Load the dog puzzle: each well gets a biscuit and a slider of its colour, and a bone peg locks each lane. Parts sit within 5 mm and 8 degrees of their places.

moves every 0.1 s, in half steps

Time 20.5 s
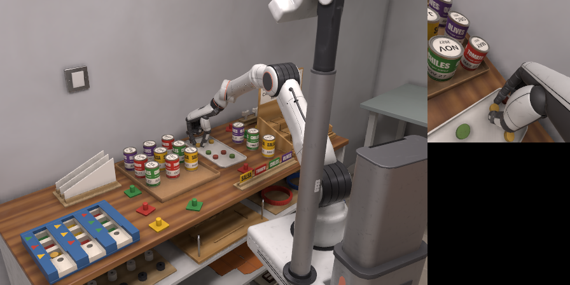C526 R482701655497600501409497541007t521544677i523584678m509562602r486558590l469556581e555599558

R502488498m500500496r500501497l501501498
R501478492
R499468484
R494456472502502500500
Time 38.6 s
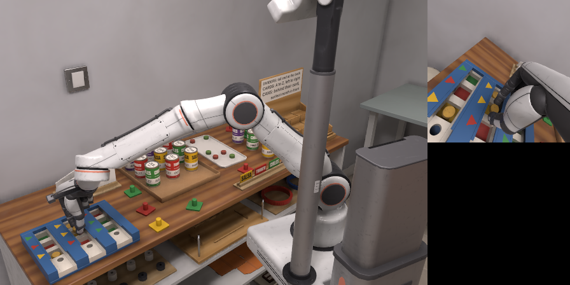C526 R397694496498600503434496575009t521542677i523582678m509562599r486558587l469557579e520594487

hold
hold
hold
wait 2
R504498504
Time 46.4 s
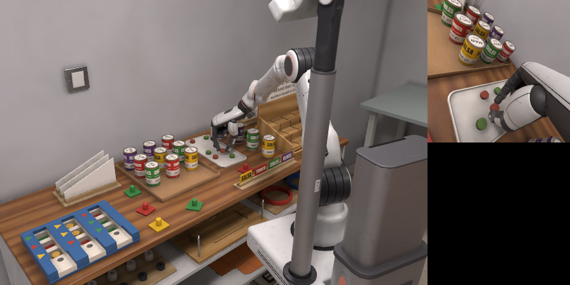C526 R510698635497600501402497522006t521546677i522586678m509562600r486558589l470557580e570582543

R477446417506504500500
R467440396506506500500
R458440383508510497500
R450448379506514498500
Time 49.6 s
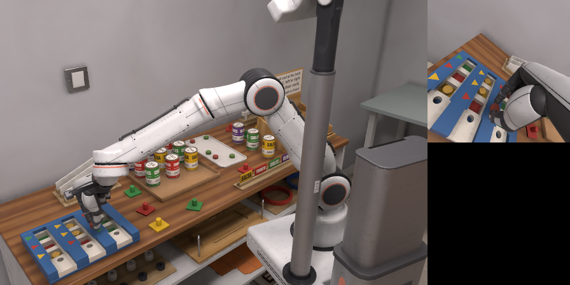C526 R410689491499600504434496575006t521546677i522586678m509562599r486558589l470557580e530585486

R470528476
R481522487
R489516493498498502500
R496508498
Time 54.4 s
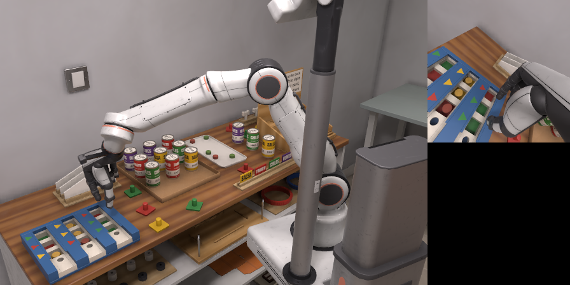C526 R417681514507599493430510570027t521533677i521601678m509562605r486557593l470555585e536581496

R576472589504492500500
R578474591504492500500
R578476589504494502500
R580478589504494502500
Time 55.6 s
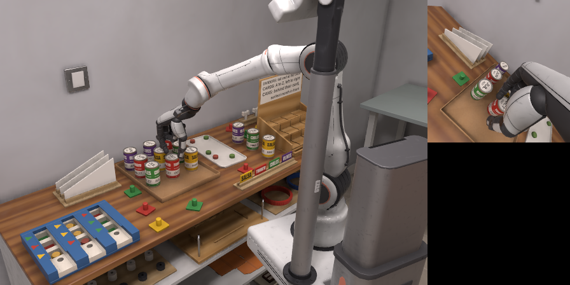C526 R466670575503600499419502559027t521533677i521601678m509562605r486557593l470555585e572568503

R575498597504496502500
R575502597502494502500
R575510597502494502500
R575514597502494502500
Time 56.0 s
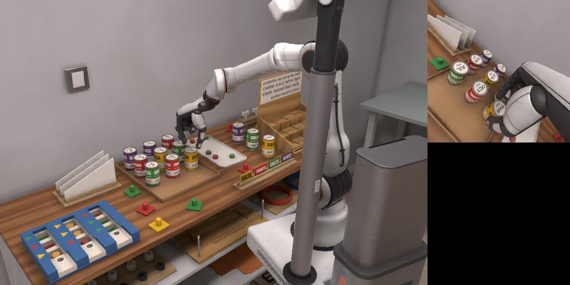C526 R480671593500600500417500556027t521533677i521601678m509562605r486557593l470555585e573569507

R573522597504494502500
R568532594504494502500
R564546590
R560558584502496502500
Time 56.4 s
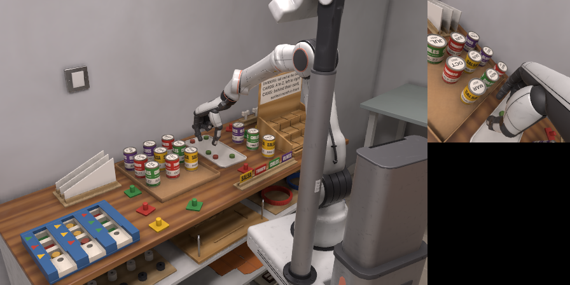C526 R496680617498600501415498552027t521533677i521601678m509562605r486557593l470555585e571571518

R546566565502496502500
R535570548
R520560529502498500500
R511546513
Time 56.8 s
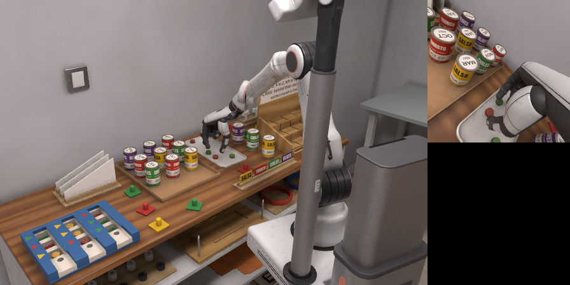C526 R502694627497600501413497550027t521533677i521601678m509562605r486557593l470555585e568576532

R506530506
R502522502
hold
R500504498
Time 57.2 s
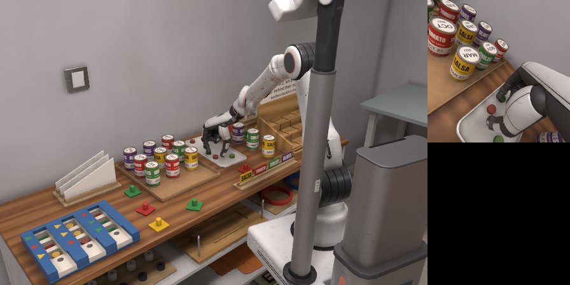C526 R502698628497600501414497550027t521533677i521601678m509562605r486557593l470555585e567578535

hold
R502498498
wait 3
R500498496
hold
hold
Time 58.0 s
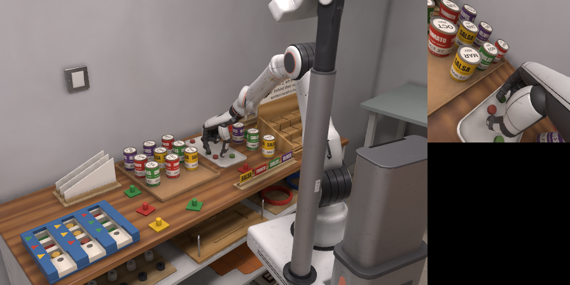C526 R502698627497600502413497550027t521533677i521601678m509562605r486557593l470555585e567577534

hold
R504504498t500505500i500496500
R504510498t500507500i500494500
R502512498i500494500
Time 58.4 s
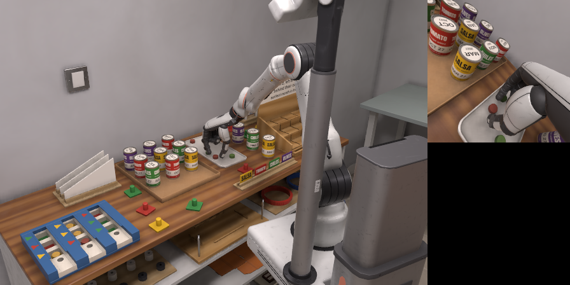C526 R502699627497600501413497550021t521537677i522598678m509562605r486557593l470555585e567578535

R500510500t500506500i500494500
R502508498t500506500i500494500
R502506498i500494500
Rt500506500i500493500
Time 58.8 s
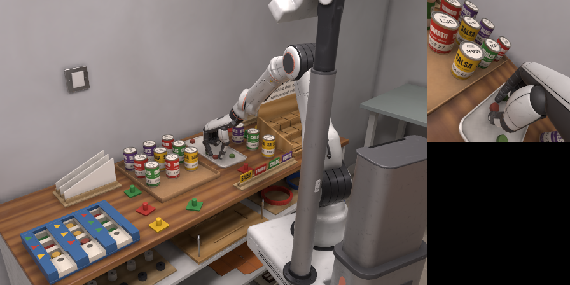C526 R502701627497600502414497550010t521544677i522590679m509562605r486557593l470555585e567578536

Rt500506500i500493500
Rt500507499i501493499
Rt500504499i500496499
Rt501505498i501495498m500500498r500500498l500501498
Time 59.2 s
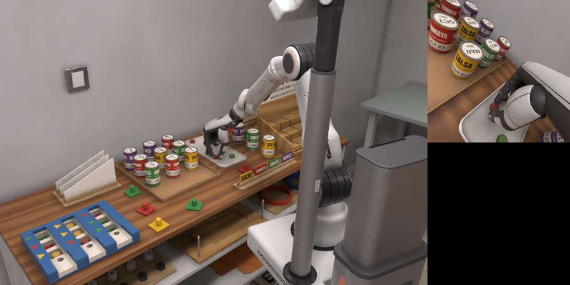C526 R502701627497600501414497550006t521546678i522586679m509562605r486557593l470555585e567578536

Rm500500496r500500496l501501497
R502496498i501496499m500500496r500500496l501500496
R502490498m500500496r500501496l500501497
R501480492
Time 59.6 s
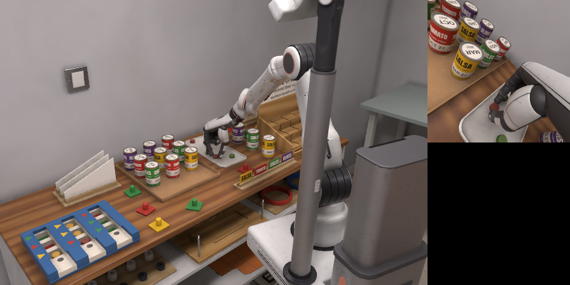C526 R502700627497600501414497550006t521546677i522586679m509562600r486558589l470556580e567578535

R501470482
R498456470
R493442460500500498500
R482426445498500496500
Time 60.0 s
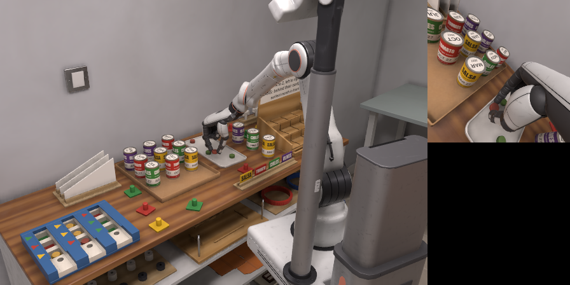C526 R502692622497600502414497550006t521546677i522586679m509562599r486558588l469557580e569574527

R469416430496502494500
R455422423496504494500
R441430422498504496500
R426442419498506496500
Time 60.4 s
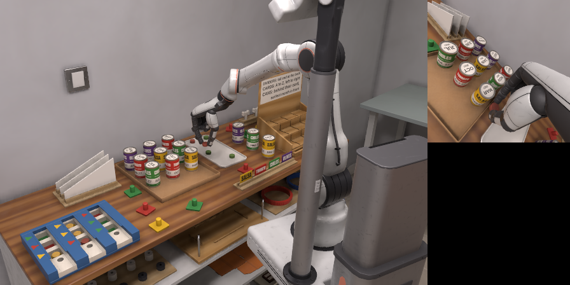C526 R490674603501600500415501553006t521546677i522586679m509562599r486558588l469557580e573569512

R418456419496506496500
R413474422496506498500
R409484422498506498500
R407494422498506500500
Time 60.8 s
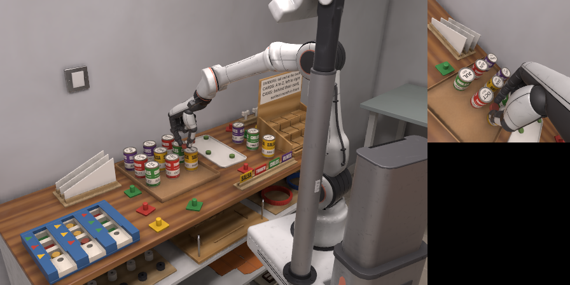C526 R471669586504600499418504557006t521546677i522586679m509562599r486558588l469557580e572569507

R407504422498508500500
R407512420500508502500
R411518422500508502500
R413520422500510504500
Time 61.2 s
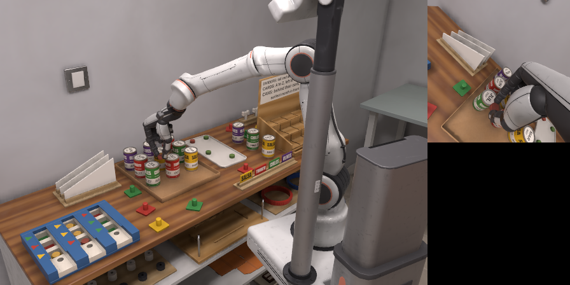C526 R451672569505600499422504562006t521546677i522586679m509562599r486558588l469557580e564570507

R415526419500510504500
R418528419500510504500
R420532417500510504500
R418534413502510506500
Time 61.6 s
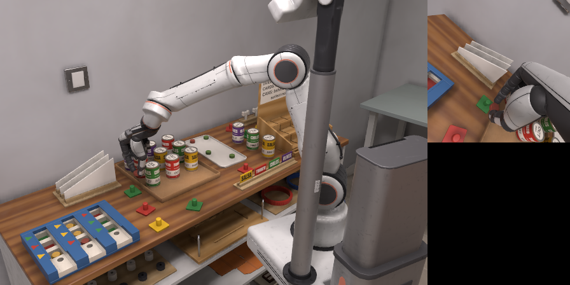C526 R434678553504600500426503568006t522546677i522586679m509562599r486558588l469557580e552574506

R422534415502512506500
R426534415500510506500
R428536413500508506500
R434532418502506506500
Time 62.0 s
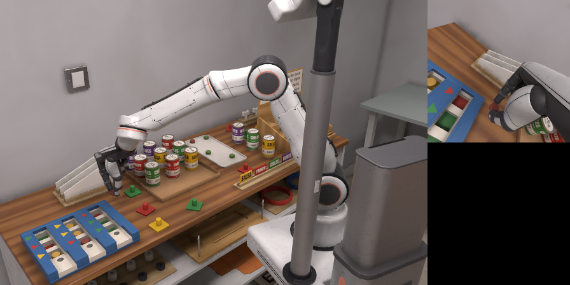C526 R415687532501600501432499574006t522546677i522586679m509562599r486558588l469557580e538580502

R443526428502504506500
R458518445
R471512462500500504500
R480506473
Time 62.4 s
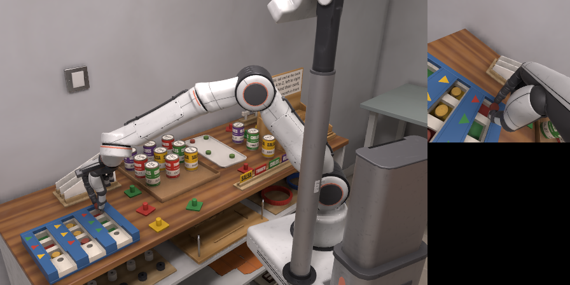C526 R407691522499600503433497575006t522546677i522586679m509562599r486558588l469557580e529585497

R487504481
R495502490
hold
hold
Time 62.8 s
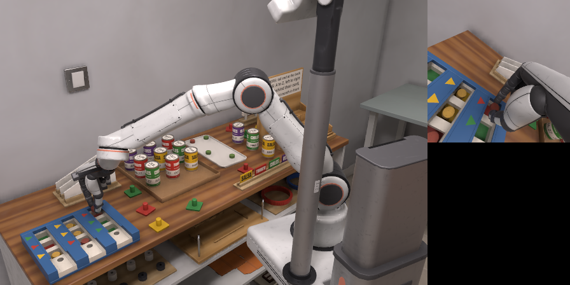C526 R405692519498600503433497574006t522546677i522586679m509562599r486558588l469557580e527587496

hold
hold
hold
R502498502
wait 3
R504500500t500502499i500498499
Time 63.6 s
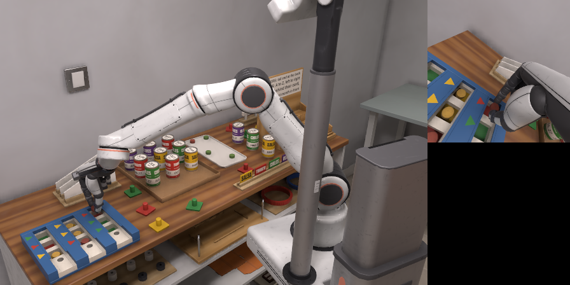C526 R405692520498600503433497574006t522546677i522586679m509562599r486558588l469557580e527587496

R506502500t500501500i500499500
Rt500499500i500501500
Rt500498500i500502500
Rt500498500i500503500
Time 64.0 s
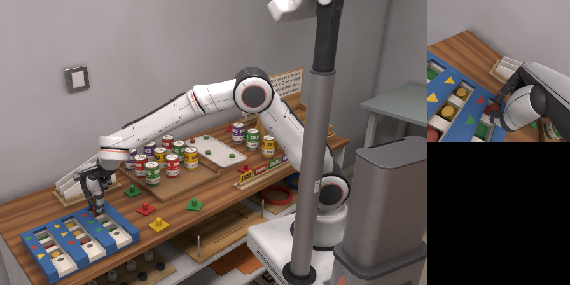C526 R405693520498600503433497574008t521545677i523587679m509562599r486558588l469557580e528586496

R504496502t500497500i499503500
R511490509t500493500i499508500m500500502r500499502l500499502
R519484519t500489500i499512500m500500503r500500503l500500502
R532476532500500498500m500500503r500500503l501499503
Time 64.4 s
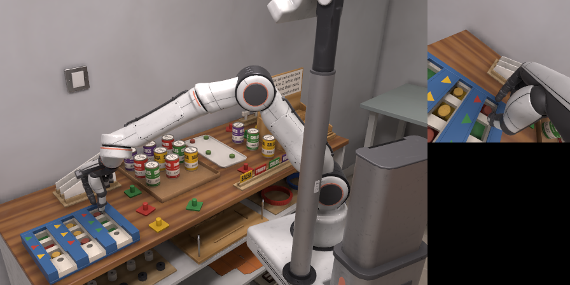C526 R407691522498600503433496574020t521537677i522595679m509562601r486558590l469556581e529585497

R545468545502498498500m500500503r500500503l501500502
R560460562502496496500m500500503l501500502
R571454575502496496500r500499502l501500502
R576454583502498496500
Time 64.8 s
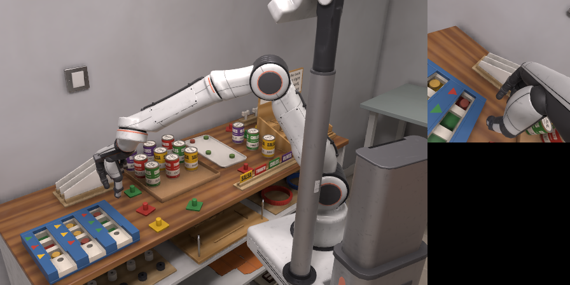C526 R419683534500600504431497573028t521532677i522601679m509562605r486557593l470556584e541578501

R578458589502496494500
R576462589502494494500
R576466591504494496500i500499499
R576470591502492496500
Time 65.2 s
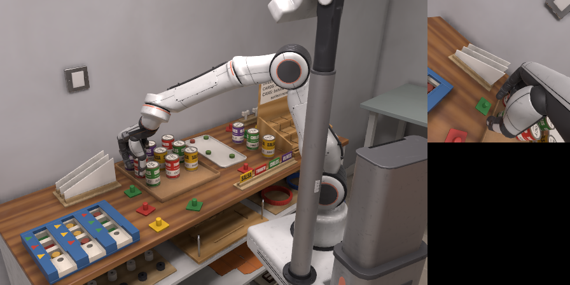C526 R433676552502600505429498570028t521532677i522601679m509562605r486557594l470556585e554573505

R576472595502490496500
R575474597502490498500
R575478597502490498500
R573484597500490498500
